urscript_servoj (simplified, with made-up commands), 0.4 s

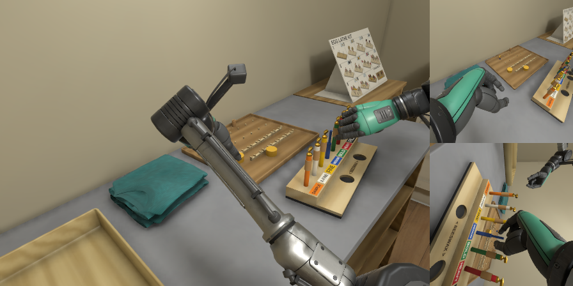R joints 143 44 -95 133 59 -59 13, 524 -4 124, 76 -16 -63, 24 97 4, 8, tips 15 30 125, 15 63 125, 7 43 74, -10 40 66, -21 39 59. L joints 132 64 -81 66 126 -85 2, 610 336 194, -19 -54 -82, -94 35 -1, 8, tips 16 -30 124, 15 -63 125, 6 -43 74, -10 -40 66, -22 -39 59. Torso joints 72. Base. Camera 257 687 489, 66 -57 -48, -68 -73 -7
right: servoj([2.4961, 0.7674, -1.6532, 2.3160, 1.0357, -1.0370, 0.2213])
right: rq_move(233)
right: set_thumb([0.015, 0.030, 0.125])
right: set_index([0.015, 0.063, 0.125])
right: set_middle([0.007, 0.043, 0.074])
right: set_ring([-0.010, 0.040, 0.066])
right: set_little([-0.021, 0.039, 0.059])
left: servoj([2.3027, 1.1176, -1.4162, 1.1586, 2.1950, -1.4867, 0.0338])
left: rq_move(233)
left: set_thumb([0.016, -0.030, 0.124])
left: set_index([0.015, -0.063, 0.125])
left: set_middle([0.006, -0.043, 0.074])
left: set_ring([-0.010, -0.040, 0.066])
left: set_little([-0.022, -0.039, 0.059])
set_torso([0.072])
set_base([0.000, 0.000, 0.0000])

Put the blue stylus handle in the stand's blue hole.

right: servoj([2.5384, 0.6447, -1.5851, 2.1518, 1.2605, -1.2195, 0.3445])
right: set_ring([-0.010, 0.041, 0.066])
right: set_little([-0.021, 0.040, 0.059])
left: servoj([2.3036, 1.1186, -1.4156, 1.1600, 2.1949, -1.4871, 0.0356])
left: set_thumb([0.015, -0.030, 0.124])
left: set_little([-0.021, -0.039, 0.059])
set_base([0.000, 0.000, -0.0001])
